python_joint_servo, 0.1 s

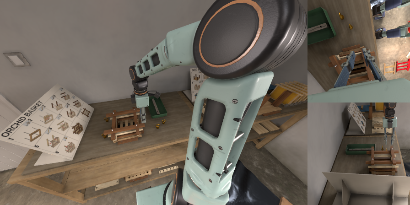R joints 31 12 48 114 -10 58 -69, 420 89 170, 0 1 -100, -100 -2 0, 30. Torso joints 304. Base. Camera 3 116 630, 75 -17 -64, -22 -98 0
arm.servo_j([0.537, 0.211, 0.839, 1.992, -0.173, 1.012, -1.208])
arm.gripper.move(0.030)
torso.move(0.304)
base.move(0.000, 0.000, 0.000)

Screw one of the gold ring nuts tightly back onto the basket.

arm.servo_j([0.618, 0.252, 0.788, 2.018, -0.214, 0.955, -1.313])
